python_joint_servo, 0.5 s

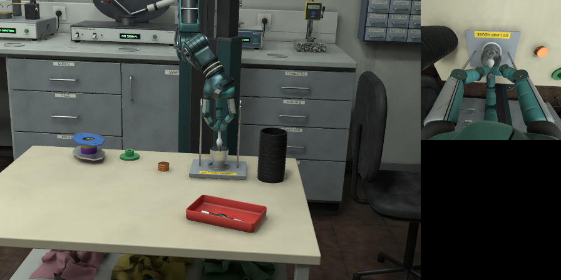R joints -34 25 80 33 -79 131, 437 326 149, -4 3 -100, -8 -100 -3, 5, tips 0 -11 151, 9 5 151, -10 6 151. Torso joints 713. Base. Camera 1868 1031 602, -85 -44 -30, -46 89 3
arm.servo_j([-0.602, 0.434, 1.402, 0.579, -1.383, 2.287])
arm.gripper.move(0.005)
arm.move_thumb(0.000, -0.011, 0.151)
arm.move_index(0.009, 0.005, 0.151)
arm.move_middle(-0.010, 0.006, 0.151)
torso.move(0.713)
base.move(0.000, 0.000, 0.000)

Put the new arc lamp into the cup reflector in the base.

arm.servo_j([-0.597, 0.438, 1.348, 0.587, -1.345, 2.256])
arm.gripper.move(0.022)
arm.move_thumb(0.000, 0.012, 0.136)
arm.move_index(-0.020, -0.012, 0.127)
arm.move_middle(0.019, -0.011, 0.127)
